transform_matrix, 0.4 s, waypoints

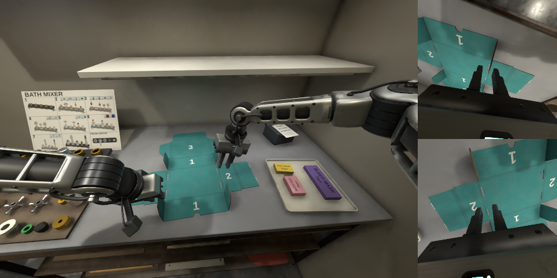R 465 -116 895, -4 22 -98, -1 98 22, 23. L 371 114 892, 31 -21 -93, 1 98 -21, 22. Base. Head -8 38. Camera 125 -12 1292, 78 -11 -62, -14 -99 0
right matrix: -0.999 -0.013 -0.039 0.465 -0.022 0.976 0.218 -0.116 0.035 0.219 -0.975 0.895; gripper: 0.023
left matrix: -0.951 0.015 0.309 0.371 -0.052 0.977 -0.207 0.114 -0.305 -0.213 -0.928 0.892; gripper: 0.022
base: 0.000 0.000 0.000
head: -0.140 0.664

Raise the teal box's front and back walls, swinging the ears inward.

right matrix: -0.998 -0.003 -0.055 0.533 -0.008 0.997 0.077 -0.114 0.055 0.078 -0.995 0.896; gripper: 0.030
left matrix: -0.839 -0.003 0.544 0.364 -0.044 0.997 -0.063 0.110 -0.542 -0.076 -0.837 0.892; gripper: 0.031
